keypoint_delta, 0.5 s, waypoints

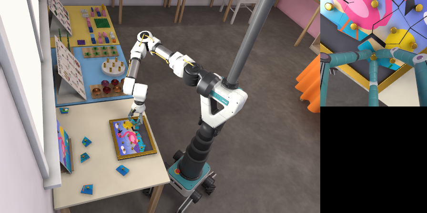R 45 1271 1036, 0 100 0, -53 0 85, 8, tips 0 -10 199, 8 5 199, -10 5 199. Base. Camera 1328, 11 72 69, 99 -16 0

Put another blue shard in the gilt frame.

R501513501496500508504500494t500503499i493498497m508495497 B500500500
